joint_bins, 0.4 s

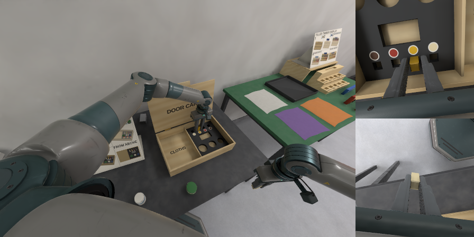R joints 58 53 -78 137 -114 94 -125, 402 -238 148, 0 0 -100, -43 90 0, 17. L joints 79 16 -110 69 -92 65 -79, 686 99 51, 0 0 -100, -71 71 0, 28. Torso joints 829. Base. Head 22 48. Camera 130 28 752, 62 25 -75, 38 -93 0

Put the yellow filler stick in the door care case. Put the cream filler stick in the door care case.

128 128 128 128 128 128 128 25 133 131 129 135 129 132 131 56 128 128 128 128 128 128
